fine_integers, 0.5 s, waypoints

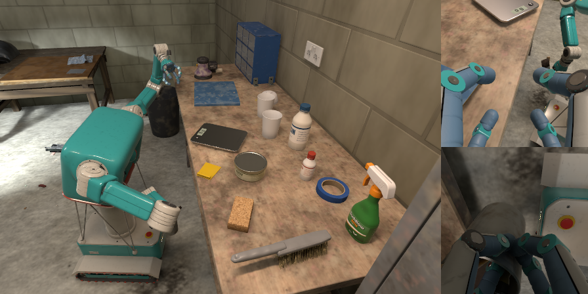R 293 -147 466, 13 7 -99, -72 69 -5, 1, tips 0 -7 120, 0 0 116, 0 7 119, -11 0 121. L 329 340 1033, 43 -76 -50, -43 -65 62, 54, tips 0 33 123, 34 0 123, 0 -34 123, -33 0 123. Camera 591 -1010 1559, -1 82 -58, 100 2 1
29340,-14695,46599,-11752,27505,214,94,0,-732,11959,36,0,11591,0,702,11911,-1064,0,12140,32851,33957,103292,21689,-2781,7562,5360,0,3312,12280,3360,0,12279,0,-3388,12303,-3350,0,12305

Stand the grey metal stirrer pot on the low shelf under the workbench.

37581,-14707,43384,-9938,28171,89,0,0,1553,10057,-2449,0,9042,0,-2594,8720,2647,0,8478,32875,33954,103231,21693,-2778,7554,5323,0,3336,12286,3330,0,12278,0,-3366,12297,-3384,0,12312
